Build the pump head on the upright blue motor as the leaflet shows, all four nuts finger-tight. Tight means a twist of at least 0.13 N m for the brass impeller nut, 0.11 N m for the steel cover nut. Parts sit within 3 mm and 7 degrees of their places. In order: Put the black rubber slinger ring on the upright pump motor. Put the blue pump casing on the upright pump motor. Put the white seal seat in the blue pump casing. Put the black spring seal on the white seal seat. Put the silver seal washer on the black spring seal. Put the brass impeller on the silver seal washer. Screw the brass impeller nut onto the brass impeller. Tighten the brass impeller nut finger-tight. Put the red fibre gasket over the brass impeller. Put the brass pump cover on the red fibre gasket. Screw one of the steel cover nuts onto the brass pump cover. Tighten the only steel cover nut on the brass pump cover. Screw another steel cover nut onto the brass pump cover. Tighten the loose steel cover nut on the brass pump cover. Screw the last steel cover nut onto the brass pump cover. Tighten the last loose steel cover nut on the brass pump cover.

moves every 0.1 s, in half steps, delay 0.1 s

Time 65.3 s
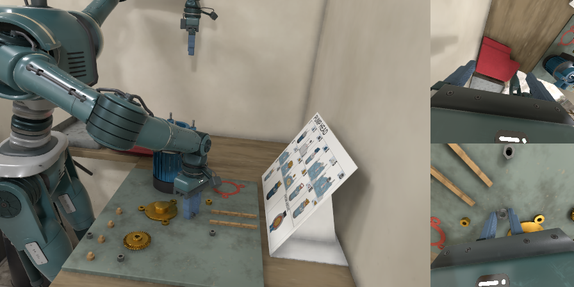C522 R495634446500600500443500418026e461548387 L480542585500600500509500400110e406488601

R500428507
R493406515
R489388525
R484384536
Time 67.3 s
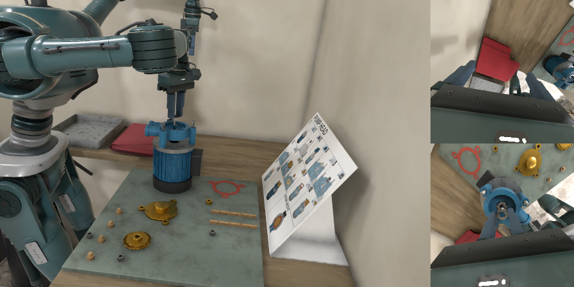C522 R476576488500600500442500418026e472520413 L480542585500600500509500400110e406488601

R500500500
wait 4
R500502500
R500506500
R500510500
R500512500
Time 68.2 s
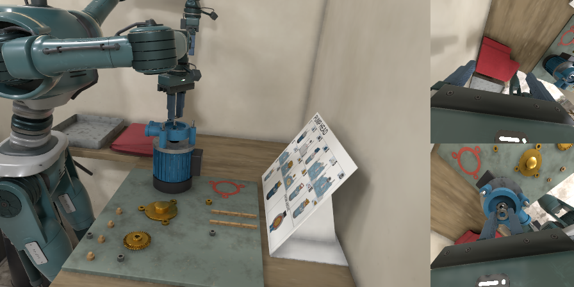C522 R476577488500600500442500418026e472520413 L480542585500600500509500400110e406488601

R500512500
R500512500
R500512500
R500510500
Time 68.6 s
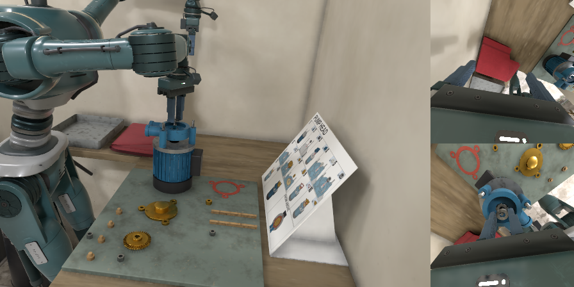C522 R476580488500600500442500418026e472521413 L480542585500600500509500400110e406488601

R500510500
R500510500
R500510500
R500512500
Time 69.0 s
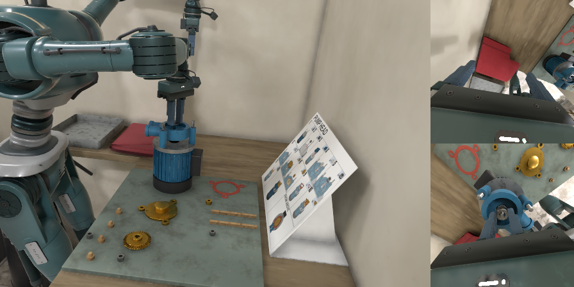C522 R476582488500600500442500419026e472522413 L480542585500600500509500400110e406488601

R500512500
R500512500
R500510500
R500510500
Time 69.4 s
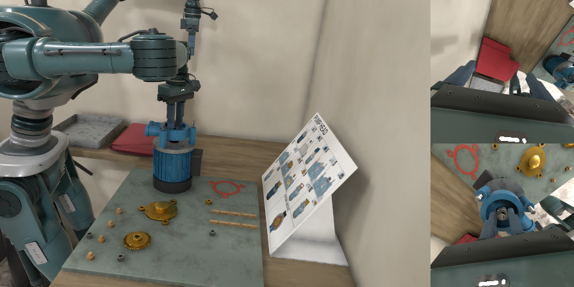C522 R477584488500600500442500419026e473524413 L480542585500600500509500400110e406488601

R500508500
hold
hold
hold
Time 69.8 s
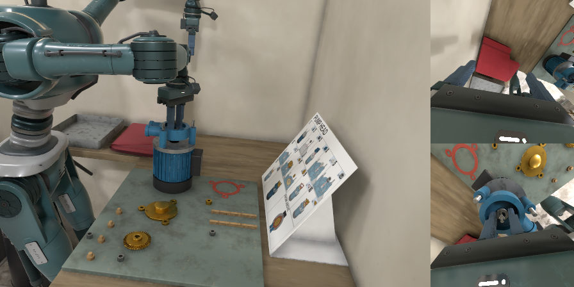C522 R477586488500600500442500419026e473525413 L480542585500600500509500400110e406488601

R500500500500500500510
R500500500500500500509
hold
hold
hold
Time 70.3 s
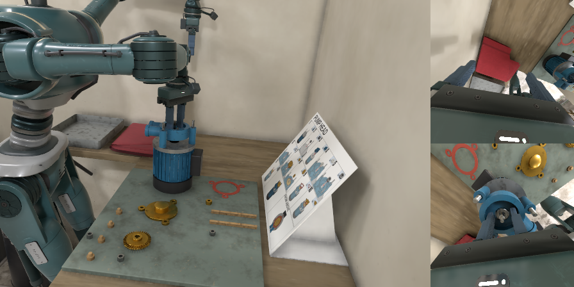C522 R476586488500600500442500419035e473525413 L480542585500600500509500400110e406488601

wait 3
R500480500
R500456500
R501426502
R501416494500500500504
R493452460
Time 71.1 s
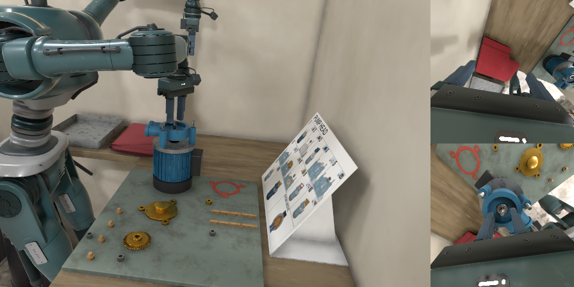C522 R477577488500600500442500418035e472520413 L480542585500600500509500400110e406488601

R486502423
R482540397e471516400
R481556390
R481560393
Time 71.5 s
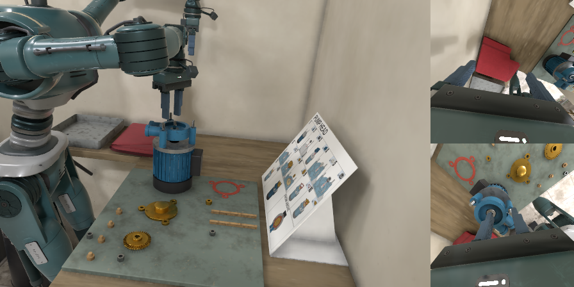C522 R474574474500600501442501418039e468519399 L480542585500600500509500400110e406488601

R480562391
R480562391
R481562390
R481560393
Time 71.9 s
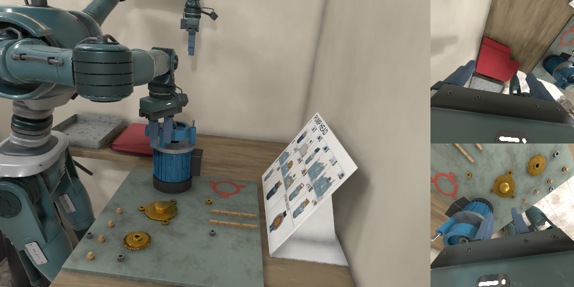C522 R470587451500600501442501419039e457527378 L480542585500600500509500400110e406488601

R481560393
R480562395
R481568400
R485576419
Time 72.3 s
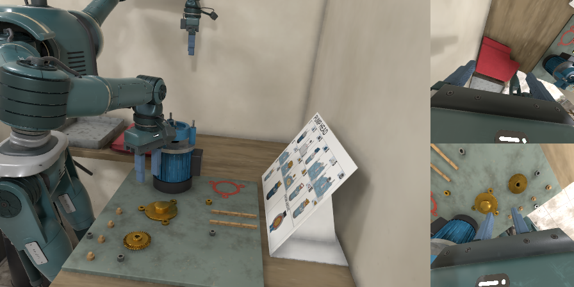C522 R466600429500600500442501419039e437533360 L480542585500600500509500400110e406488601

R492580442
R495570466
R498554484e503504500
R499536496
